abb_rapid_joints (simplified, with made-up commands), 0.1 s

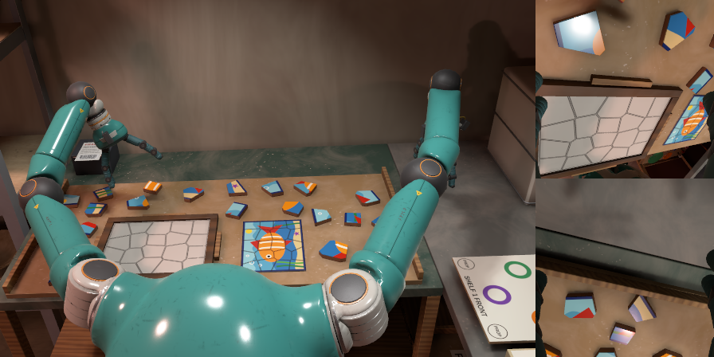R joints 131 60 -63 23 -103 109 -33, 669 -442 151, 2 1 -100, -91 -41 -2, 126, tips 0 -75 146, 12 74 147, -12 74 147. L joints 112 73 -42 56 -77 110 -52, 618 350 151, 0 -42 -91, 35 -85 39, 126, tips 0 75 145, 12 -74 147, -12 -74 147. Torso joints 264. Base. Camera -544 -194 900, 83 13 -55, 13 -99 -4
T_ROB_R: MoveAbsJ [130.8,60.0,-63.0,22.7,-102.8,108.6,-33.0], v10, fine, tool0;
T_ROB_R: g_MoveTo 126.1;
T_ROB_R: Set_thumb [0.0,-74.9,145.6];
T_ROB_R: Set_index [11.5,73.7,146.7];
T_ROB_R: Set_middle [-11.5,73.7,146.7];
T_ROB_L: MoveAbsJ [111.8,73.5,-42.0,56.3,-76.8,110.3,-51.8], v10, fine, tool0;
T_ROB_L: g_MoveTo 126.1;
T_ROB_L: Set_thumb [0.0,75.1,145.4];
T_ROB_L: Set_index [11.5,-74.1,146.5];
T_ROB_L: Set_middle [-11.5,-74.1,146.5];
Set_torso [264.5];
Set_base [0.0,0.0,0.0];

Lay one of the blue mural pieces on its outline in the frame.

T_ROB_R: MoveAbsJ [130.7,60.1,-63.0,22.8,-102.8,108.7,-33.0], v10, fine, tool0;
T_ROB_R: Set_index [11.5,73.6,146.8];
T_ROB_R: Set_middle [-11.5,73.6,146.8];
T_ROB_L: MoveAbsJ [118.0,65.4,-48.7,51.3,-82.5,110.1,-51.0], v400, fine, tool0;
